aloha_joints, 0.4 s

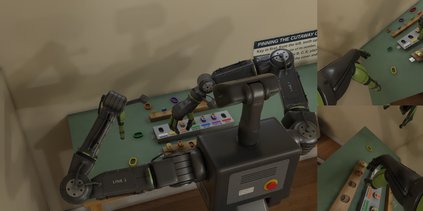R joints 111 17 -109 103 118 -38 -17, 384 86 909, 0 0 -100, -1 100 0, 30, tips 15 24 125, 24 69 125, 6 69 125, -10 40 66, -21 39 60. L joints 40 90 -3 130 90 -90 40, 351 350 1030, 0 0 -100, -100 0 0, 96, tips 15 12 123, 24 -105 124, 6 -106 125, -10 -40 66, -21 -39 59. Torso joints 315. Base. Camera -745 488 1998, 75 -20 -63, -29 -96 -4
[0.695, 1.564, -0.052, 2.272, 1.565, -1.574, 0.702, 1.00, 0.015, 0.012, 0.123, 0.024, -0.105, 0.124, 0.006, -0.106, 0.125, -0.010, -0.040, 0.066, -0.021, -0.039, 0.059, 1.941, 0.302, -1.903, 1.793, 2.066, -0.666, -0.296, 0.31, 0.015, 0.024, 0.125, 0.024, 0.069, 0.125, 0.006, 0.069, 0.125, -0.010, 0.040, 0.066, -0.021, 0.039, 0.060, 0.315, 0.000, 0.000, 0.000]

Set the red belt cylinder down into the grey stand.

[0.691, 1.593, -0.067, 2.274, 1.574, -1.540, 0.703, 1.00, 0.015, 0.012, 0.123, 0.024, -0.105, 0.124, 0.006, -0.106, 0.125, -0.010, -0.040, 0.066, -0.021, -0.039, 0.059, 1.917, 0.243, -1.975, 1.829, 1.970, -0.552, -0.200, 0.31, 0.015, 0.024, 0.124, 0.024, 0.069, 0.125, 0.006, 0.069, 0.125, -0.010, 0.041, 0.067, -0.021, 0.039, 0.059, 0.316, 0.000, 0.000, 0.000]
